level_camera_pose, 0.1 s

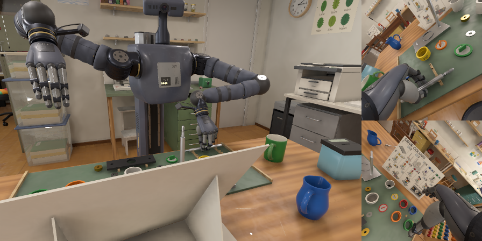R -301 111 509, 0 100 0, 55 0 -84, 96, tips 15 -12 123, 21 106 124, 4 106 125, -13 107 122, -28 104 102. L 107 383 812, 0 100 1, -37 -1 93, 9, tips 15 -34 124, 24 -58 125, 6 -59 124, -10 -40 63, -21 -39 57. Base. Camera 411, 1 31 95, 100 -2 0
R425528377500600500555500416096t500500500i500500500m500500500r500500500l500500500 L527596453500600501463499593009t500500500i500500500m500500500r500500500l500500500 B500500500

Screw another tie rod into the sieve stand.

L527592453499600500463500593000t501487496i498509497m500506498r500500497l501500498
